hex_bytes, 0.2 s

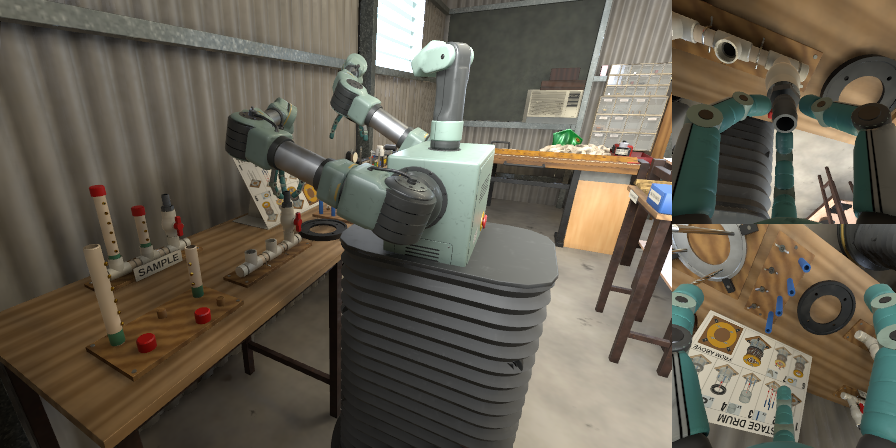R 66 137 1337, 0 100 0, -49 0 -87, 142, tips 0 -82 147, 71 41 147, -71 41 147. L -156 284 1027, 0 100 3, -37 -3 93, 31, tips 0 24 145, 19 -11 145, -21 -12 145. Base. Camera 482, 0 35 94, 100 0 0

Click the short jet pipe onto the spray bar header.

8008008008008008000008008008008008008008008008008AC7876F88048017E5B1180080080080E7F5805800800800800800800
